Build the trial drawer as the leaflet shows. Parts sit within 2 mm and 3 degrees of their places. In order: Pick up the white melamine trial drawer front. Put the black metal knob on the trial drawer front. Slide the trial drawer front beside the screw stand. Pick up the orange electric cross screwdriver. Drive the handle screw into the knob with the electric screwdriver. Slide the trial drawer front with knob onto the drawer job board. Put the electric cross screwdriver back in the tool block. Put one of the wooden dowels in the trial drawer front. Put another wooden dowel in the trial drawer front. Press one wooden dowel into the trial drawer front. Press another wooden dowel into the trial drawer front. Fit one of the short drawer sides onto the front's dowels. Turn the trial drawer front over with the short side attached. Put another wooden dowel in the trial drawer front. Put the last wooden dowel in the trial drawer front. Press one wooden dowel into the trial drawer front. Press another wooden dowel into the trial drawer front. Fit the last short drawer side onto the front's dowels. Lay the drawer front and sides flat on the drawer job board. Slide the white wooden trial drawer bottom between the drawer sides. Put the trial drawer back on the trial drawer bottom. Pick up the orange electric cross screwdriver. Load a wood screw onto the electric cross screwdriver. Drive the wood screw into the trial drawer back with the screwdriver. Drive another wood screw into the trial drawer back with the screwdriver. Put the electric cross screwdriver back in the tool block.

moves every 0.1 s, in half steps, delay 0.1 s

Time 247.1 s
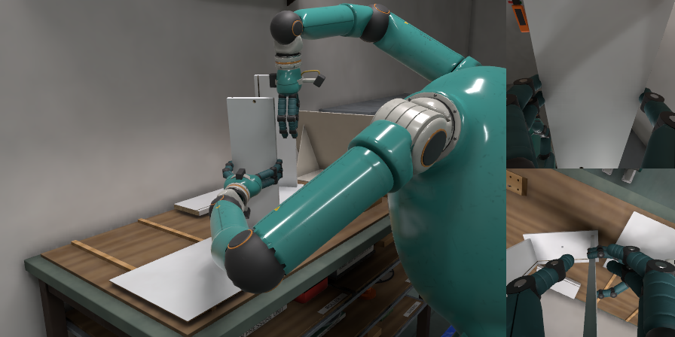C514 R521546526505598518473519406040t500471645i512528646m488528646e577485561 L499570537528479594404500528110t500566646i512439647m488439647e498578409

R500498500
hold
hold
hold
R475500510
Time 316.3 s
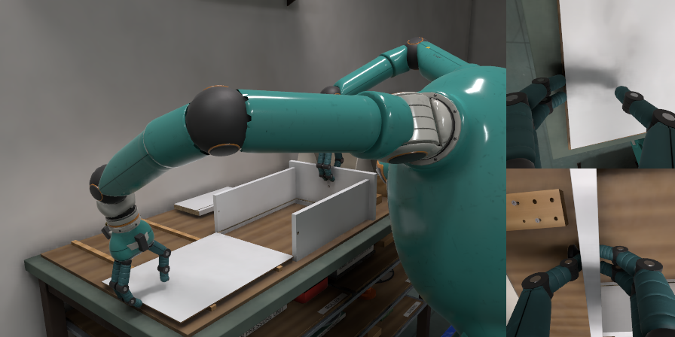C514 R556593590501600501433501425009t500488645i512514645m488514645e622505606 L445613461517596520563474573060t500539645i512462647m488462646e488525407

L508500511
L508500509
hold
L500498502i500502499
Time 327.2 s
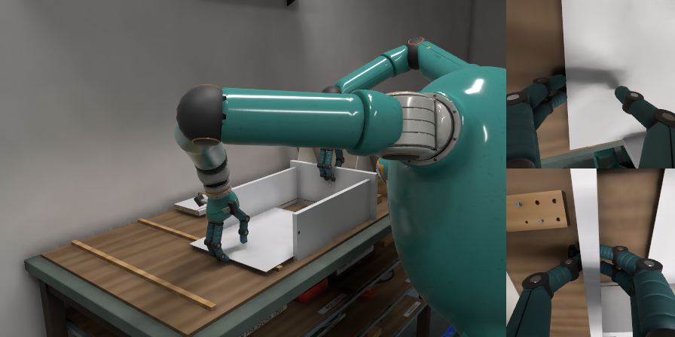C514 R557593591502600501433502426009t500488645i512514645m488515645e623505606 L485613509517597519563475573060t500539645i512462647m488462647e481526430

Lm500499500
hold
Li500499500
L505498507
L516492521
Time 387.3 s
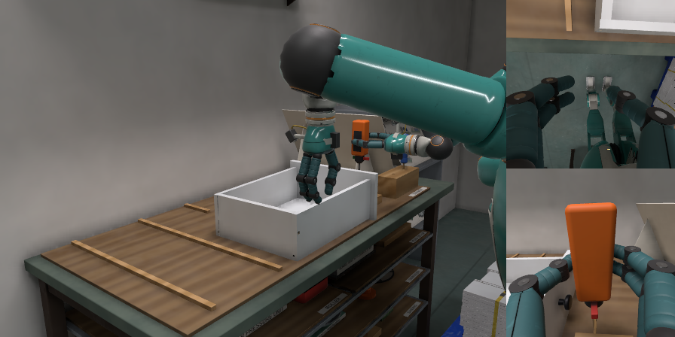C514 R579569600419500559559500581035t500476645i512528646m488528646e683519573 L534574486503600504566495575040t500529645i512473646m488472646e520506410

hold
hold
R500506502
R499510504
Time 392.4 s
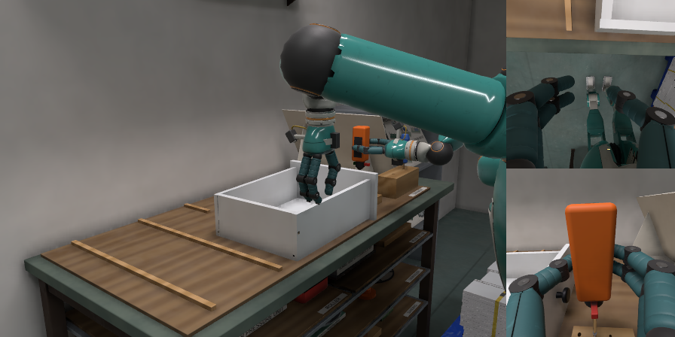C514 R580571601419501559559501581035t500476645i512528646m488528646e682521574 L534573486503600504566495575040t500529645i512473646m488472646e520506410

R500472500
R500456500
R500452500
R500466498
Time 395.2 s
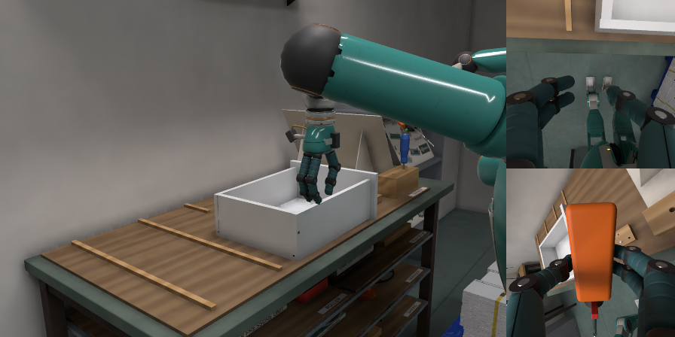C514 R613553603429570506568566530035t500476645i512528646m488528646e718509557 L534574486503600504566495575040t500529645i512473646m488472646e520506410

R522526501475522457500
R520526503480524456500
R518524502482526457500
R512516501486520466500
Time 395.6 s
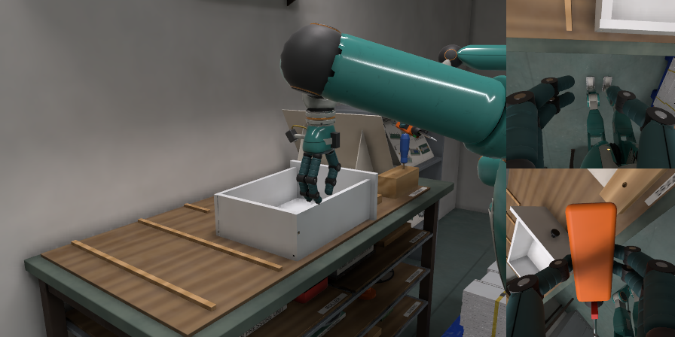C514 R619560604456590502590544506035t500476645i512528646m488528646e710513563 L534574486503600504566495575040t500529645i512473646m488472646e520505410

R506506499494510484500
hold
hold
hold
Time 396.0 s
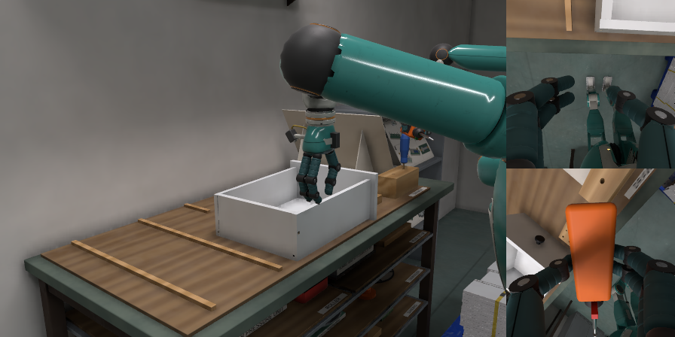C514 R621561604467594500594533498035t500476645i512528646m488528646e704514566 L534574486503600504566495575040t500529645i512473646m488472646e520505410

hold
hold
R499500498
hold
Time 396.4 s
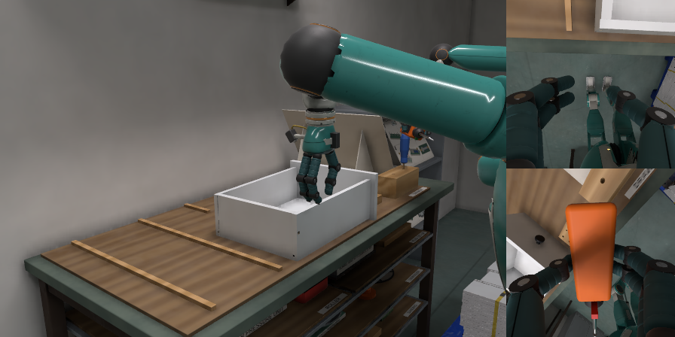C514 R620561604467594500594533498035t500476645i512528646m488528646e704514566 L534574486503600504566495575040t500529645i512473646m488472646e520505410

hold
hold
B501500502
B505499510
B510498520
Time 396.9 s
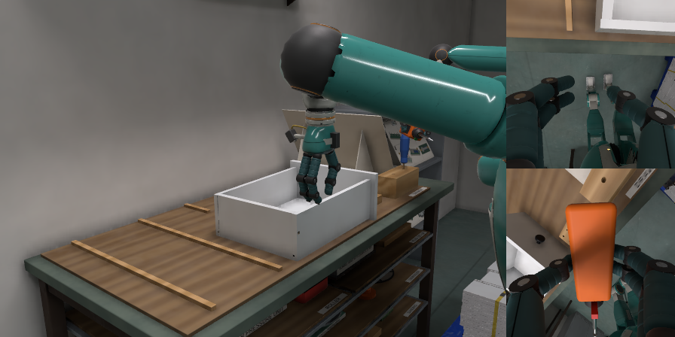C514 R619562604466594500594534498035t500476645i512528646m488528646e704515567 L534574485503600504566495575040t500529645i512473646m488472646e520506410

B515497531
B520497541
R498498501 B525496550
B529496558
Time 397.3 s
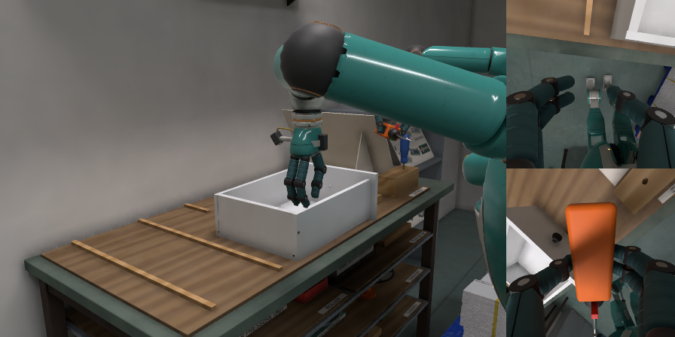C514 R598562606467594496594534508035t500476645i512528646m488528646e689515576 L525574479502600504558495581040t500529645i512473646m488472646e519506404

B532495565
B535495570
B537495574
B538495577
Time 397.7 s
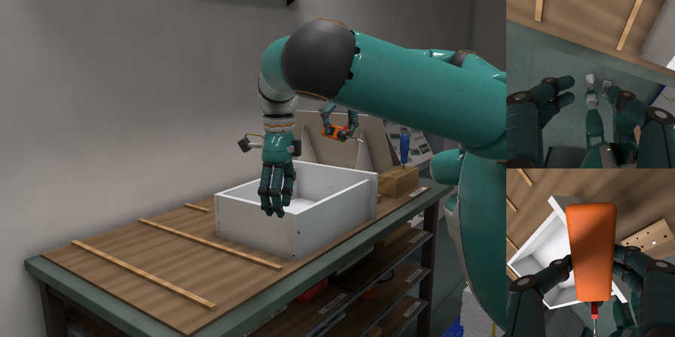C514 R555562604468594490590534527035t500476645i512528646m488528646e652515592 L510574465501600505540495591040t500529645i512473646m488472646e519506390

B539495579
B539495579
B537495576
B536495573
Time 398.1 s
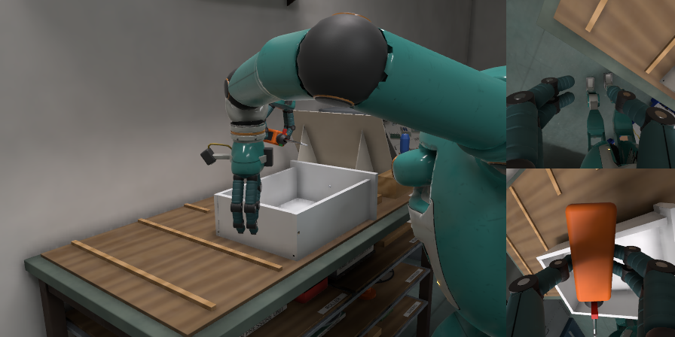C514 R506562589472594482581533548035t500476645i512528646m488528646e603515602 L495574444500600505517495598040t500529645i512473646m488472646e523505374

B533496568
B530496562
B527496554
B523496547
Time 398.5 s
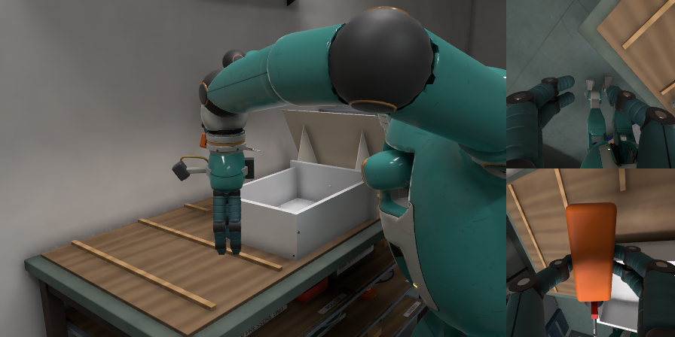C514 R469562568476594477570533563035t500476645i512528646m488528646e560515600 L488574424499600505497495600040t500529645i512473646m488472646e529506360

B519497538
B514498528
B508498517
hold
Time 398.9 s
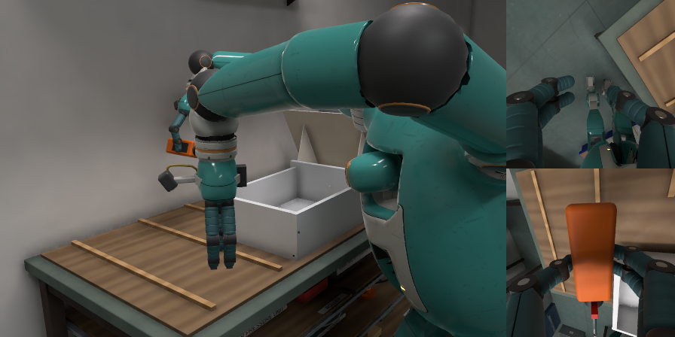C514 R451562555479594475563533570035t500476645i512528646m488528646e535515595 L485574413499600505486495599040t500529645i512473646m488472646e534506353

hold
hold
hold
hold
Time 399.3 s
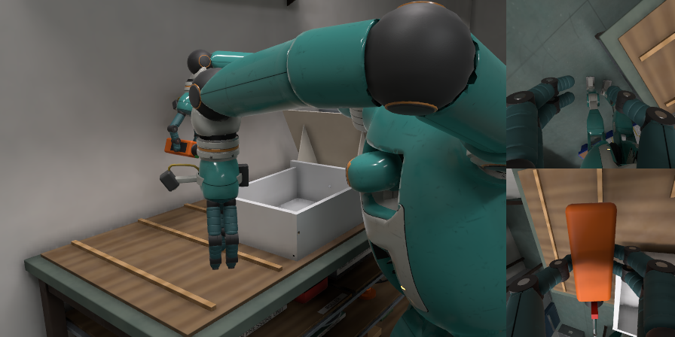C514 R451561554478594474562534571035t500476645i512528646m488528646e533515595 L486573413499600505486495599040t500529645i512473646m488472646e534505353

hold
hold
hold
E495509
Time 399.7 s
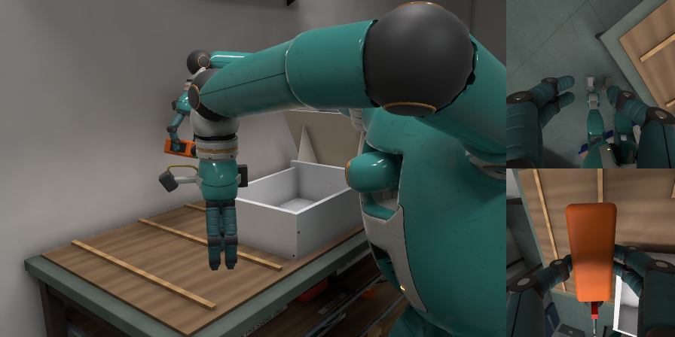C514 R451562554478594474562534571035t500476645i512528646m488528646e533515595 L486574413499600505486495599040t500529645i512473646m488472646e534506353

E481530
E466553
E460562
E468550
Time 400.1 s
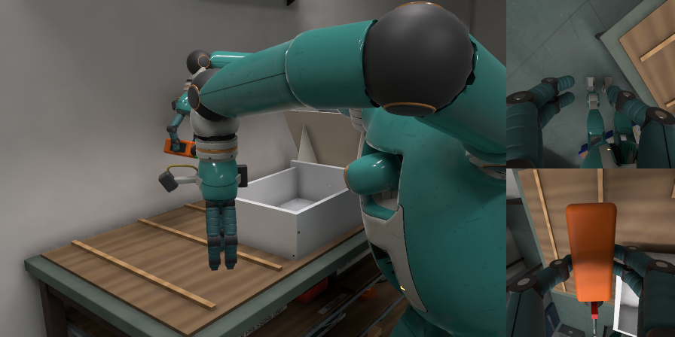C514 R451562554478594474562534571035t500476645i512528646m488528646e533515595 L485574413499600505486495599040t500529645i512473646m488472646e534505353

hold
hold
hold
hold
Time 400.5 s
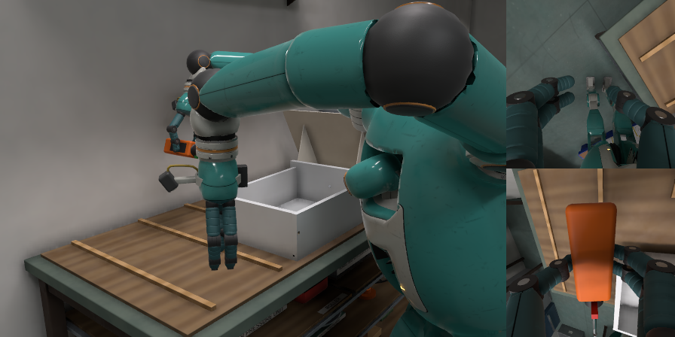C514 R451562554478594474562534571035t500476645i512528646m488528646e533515595 L485574413499600505486495599040t500529645i512473646m488472646e534505353

hold
hold
R477512532 L507502547502514503500t500502500i500497500m500498500
R453524565 L517506592505528506500t500505500i500494500m500495500
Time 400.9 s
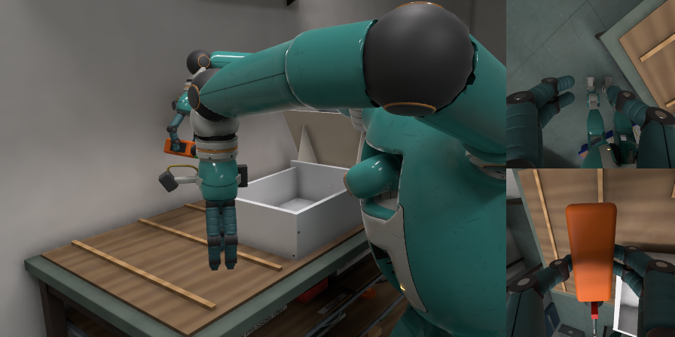C514 R450562555478594474562534571035t500476645i512528646m488528646e533515595 L486574413498600505487495599040t500529645i512472646m488472646e534505353

R447530579 L517506610503534508500
R447530577502500499500 L517504610506532508500e457496557
R449534573 L518506608508532507500
R455542563 L519506606508530507500
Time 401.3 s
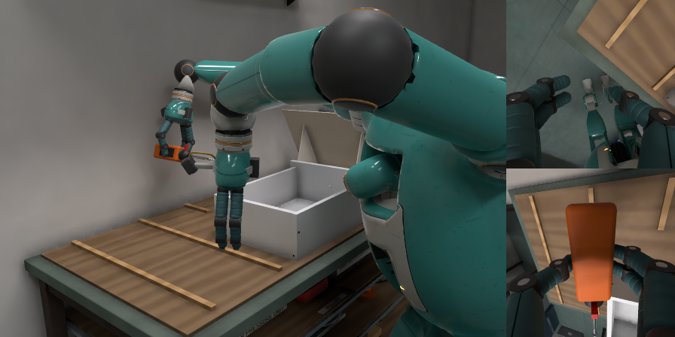C514 R438569572479594474563533571035t500476645i512528646m488528646e526520592 L489575438494599509512491599049t500534645i512467646m488468646e525505363

R471556542 L517506607508526507500
R487568520 L517504607510524507500
R499574506 L519506606512524506500e470506567
R503574498 L519506606511522504500
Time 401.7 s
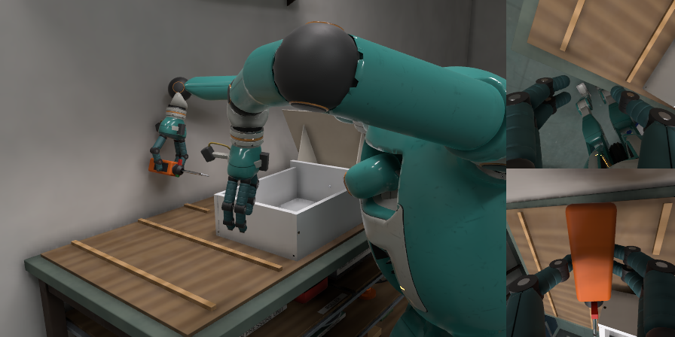C514 R433583580479595475563533571035t500476645i512528646m488528646e520527588 L493576461492598517532486594050t500534645i512467646m488467646e517507378

R503570498 L519504606509520506500
R503564498 L517506607507520510500
R505554496 L517506607504518512500
R505542496e500510500 L520504607501518514500
